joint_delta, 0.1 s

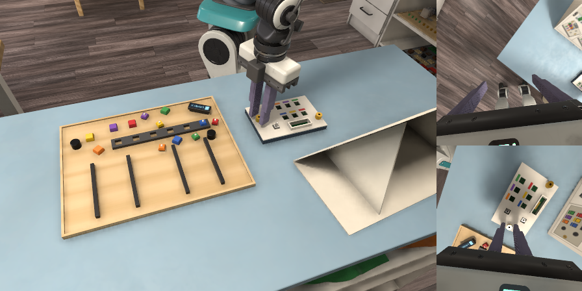R joints 114 14 127 121 90 42 168, 221 -503 41, 0 0 -100, 90 -43 0, 23. L joints 99 12 -87 88 99 -95 77, 441 0 234, 0 0 -100, 0 -100 0, 128. Torso joints 390. Base. Camera 342 -1037 552, -25 60 -76, 91 41 3

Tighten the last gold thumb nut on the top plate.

R497502503498504499497506 B500500500
